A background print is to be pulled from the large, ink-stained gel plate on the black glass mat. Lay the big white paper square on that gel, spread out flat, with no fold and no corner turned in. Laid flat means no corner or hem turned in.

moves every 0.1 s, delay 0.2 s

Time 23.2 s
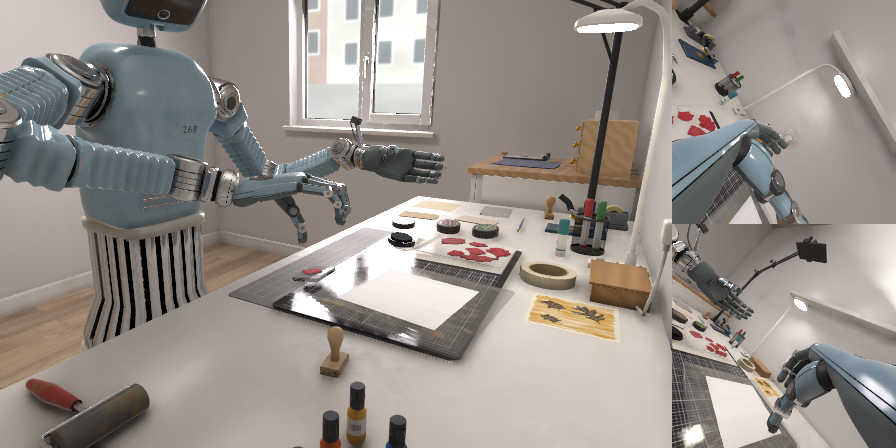C515 R493554446545589506588454512058t516552628i525626628m506626627r489627622l472630606e395511380 L543529510492486401402485510108t516477626i525345627m507345627r489344622l472344603e445557589

hold
hold
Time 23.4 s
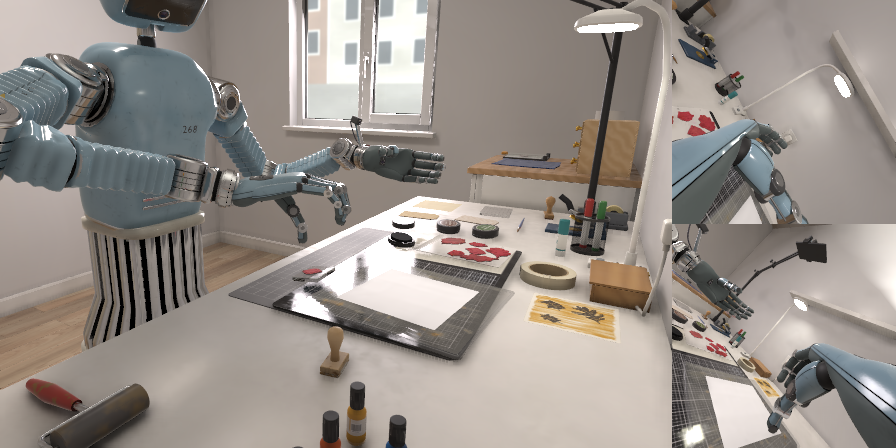C515 R493554446545589506588454512058t516552628i525626628m506626627r489627622l472630606e395511380 L543529510492486401402485510108t516477626i525345627m507345627r489344622l472344603e445557589

hold
hold
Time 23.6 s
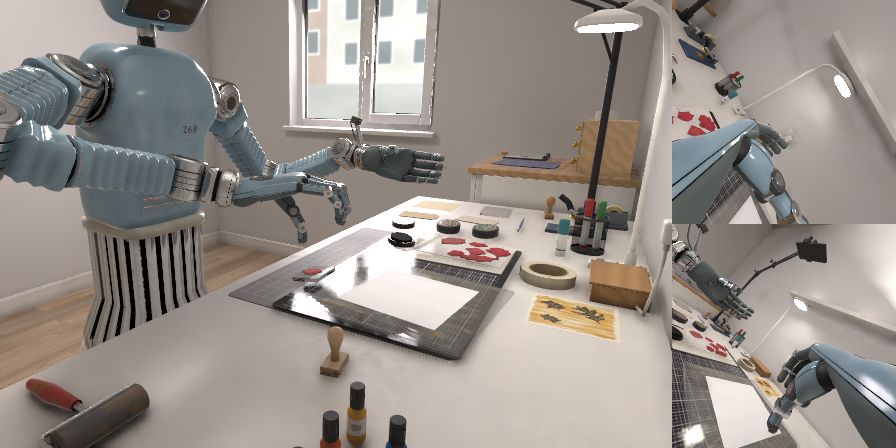C515 R493554446545589506588454512058t516552628i525626628m506626627r489627622l472630606e395511380 L543529510492486401402485510108t516477626i525345627m507345627r489344622l472344603e445557589

done
